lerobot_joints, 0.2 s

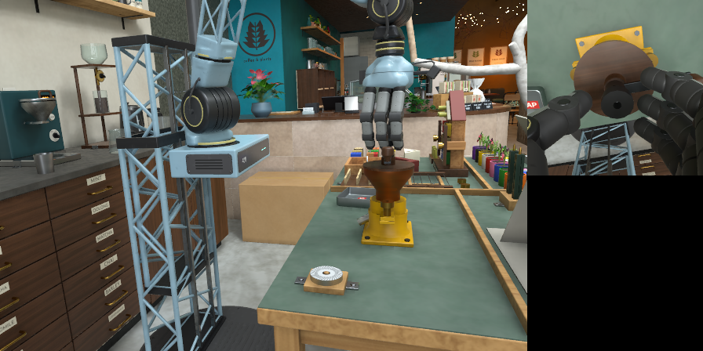R joints 27 14 8 117 -6 49 90, 567 -190 229, -1 -4 -100, -27 -96 4, 47, tips 0 -36 176, 30 33 178, 0 34 178, -30 33 178. Torso joints 481. Camera 544 -1109 349, -28 94 -21, 96 27 -6
{"j1.pos": 26.7, "j2.pos": 14.2, "j3.pos": 8.2, "j4.pos": 116.8, "j5.pos": -5.5, "j6.pos": 48.9, "j7.pos": 90.4, "grip.pos": 31, "thumb_x.pos": 0.0, "thumb_y.pos": -36.3, "thumb_z.pos": 175.6, "index_x.pos": 30.3, "index_y.pos": 33.5, "index_z.pos": 178.0, "middle_x.pos": 0.0, "middle_y.pos": 34.0, "middle_z.pos": 178.0, "ring_x.pos": -30.3, "ring_y.pos": 33.1, "ring_z.pos": 177.7, "t1.pos": 480.7}

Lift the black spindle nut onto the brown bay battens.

{"j1.pos": 23.3, "j2.pos": 14.7, "j3.pos": 4.3, "j4.pos": 116.1, "j5.pos": -4.2, "j6.pos": 49.9, "j7.pos": 110.1, "grip.pos": 31, "thumb_x.pos": 0.0, "thumb_y.pos": -36.8, "thumb_z.pos": 175.9, "index_x.pos": 30.3, "index_y.pos": 33.6, "index_z.pos": 177.9, "middle_x.pos": 0.0, "middle_y.pos": 33.9, "middle_z.pos": 177.9, "ring_x.pos": -30.3, "ring_y.pos": 32.7, "ring_z.pos": 177.9, "t1.pos": 480.7}
